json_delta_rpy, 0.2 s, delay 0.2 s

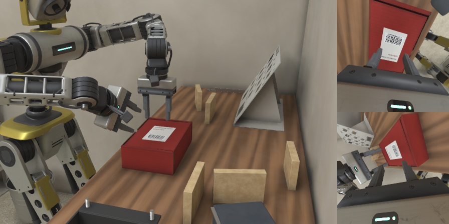R 462 -159 165, 15 80 -59, -10 -58 -81, 50. L 480 -34 139, 0 0 -100, -99 -13 0, 57. Base. Camera 913 -946 515, -37 86 -34, 92 40 0

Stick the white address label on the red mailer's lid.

{"left": {"position": {"x": -9.3, "y": 41.2, "z": 7.8}, "rotation": {"roll": -0.4, "pitch": 0.3, "yaw": 0.0}, "grip": 0.64}}
